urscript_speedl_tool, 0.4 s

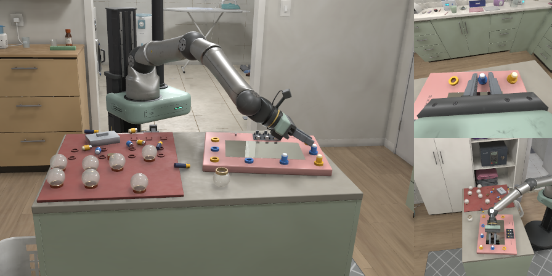R 328 493 1309, 86 51 -2, 0 -4 -100, 24. Base. Camera 563, 1 35 94, 100 -3 0

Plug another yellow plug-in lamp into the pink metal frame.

speedl(in_tool([-0.071, 0.043, -0.208, 0.02, -0.23, -1.01]), a=5)
rq_move(199)
set_base([0.000, 0.000, 0.000])
